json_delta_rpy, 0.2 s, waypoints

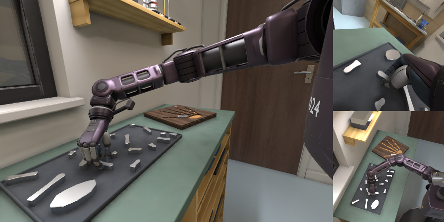R 504 -82 23, -17 -2 -99, -13 99 0, 6, tips 13 25 104, 13 51 106, 5 36 62, -8 34 55, -18 33 50. Base. Camera 202 182 260, 40 -88 -26, -91 -40 -2

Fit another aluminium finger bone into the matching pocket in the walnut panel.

{"arm": {"position": {"x": 0.2, "y": 0.0, "z": 0.1}, "grip": 0.00, "thumb": {"thumb_x": 0.0, "thumb_y": 4.0, "thumb_z": 0.0}, "index": {"index_x": 1.0, "index_y": -5.0, "index_z": 0.0}, "middle": {"middle_x": 0.0, "middle_y": 0.0, "middle_z": -0.8}, "ring": {"ring_x": 0.0, "ring_y": 0.0, "ring_z": -0.2}, "little": {"little_x": 0.2, "little_y": 0.0, "little_z": -0.2}}, "base": {"forward": 0.1, "left": 0.1, "turn_left": 0.0}}
